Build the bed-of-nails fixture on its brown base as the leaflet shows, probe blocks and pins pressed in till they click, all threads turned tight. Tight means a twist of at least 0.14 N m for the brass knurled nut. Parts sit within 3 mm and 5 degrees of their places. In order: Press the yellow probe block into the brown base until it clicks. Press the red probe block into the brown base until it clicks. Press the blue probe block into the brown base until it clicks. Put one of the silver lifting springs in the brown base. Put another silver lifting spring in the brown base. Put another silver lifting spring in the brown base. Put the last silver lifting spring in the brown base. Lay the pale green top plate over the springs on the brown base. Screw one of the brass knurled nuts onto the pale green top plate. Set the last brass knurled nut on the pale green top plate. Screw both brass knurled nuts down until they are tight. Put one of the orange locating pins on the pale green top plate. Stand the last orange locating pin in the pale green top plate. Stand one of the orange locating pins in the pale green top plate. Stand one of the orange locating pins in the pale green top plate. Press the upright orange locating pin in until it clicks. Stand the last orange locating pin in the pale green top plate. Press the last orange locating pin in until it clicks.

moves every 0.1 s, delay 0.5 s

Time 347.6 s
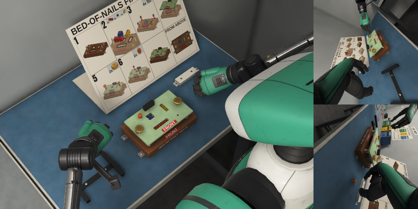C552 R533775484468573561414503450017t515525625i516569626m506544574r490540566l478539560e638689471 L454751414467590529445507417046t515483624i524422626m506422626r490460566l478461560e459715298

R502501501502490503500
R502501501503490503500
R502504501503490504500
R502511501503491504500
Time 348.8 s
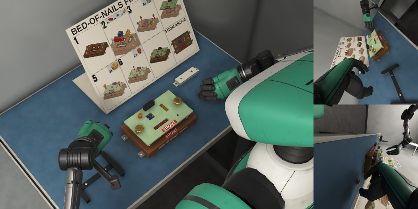C552 R533780484432558545444499417017t515525625i516569626m506544574r490540566l478539560e645701467 L454751414467590529445507417046t515483624i524422626m506422626r490460566l478461560e459715298

hold
hold
R500500500
hold
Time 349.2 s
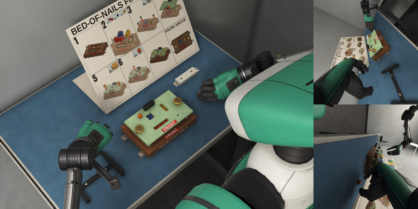C552 R534781484433558545444499417017t515525625i516569626m506544574r490540566l478539560e644702467 L454751414467590529445507417046t515483624i524422626m506422626r490460566l478461560e459715298

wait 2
R498502499500503501500
R498505498500506501500
R499507498
R500506499500502499500
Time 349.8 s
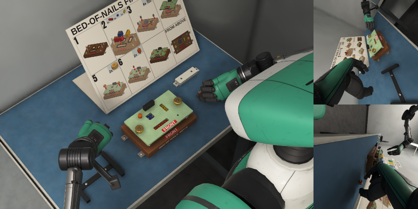C552 R534782484433558545444499417017t515525625i516569626m506544574r490540566l478539560e644702467 L454751414467590529445507417046t515483624i524422626m506422626r490460566l478461560e459715298

hold
hold
hold
Rt500506500i500494500
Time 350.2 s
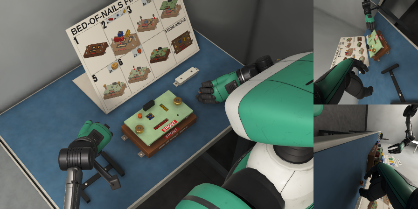C552 R533783484435558549439499420017t515525625i516569626m506544574r490540566l478539560e644704467 L454751414467590529445507417046t515483624i524422626m506422626r490460566l478461560e459715298

hold
Rt500506500i500493500
Rt500505500i500493500
Rt500505500i500493500
Rt500505500i501493500
Rt500501499i501496499
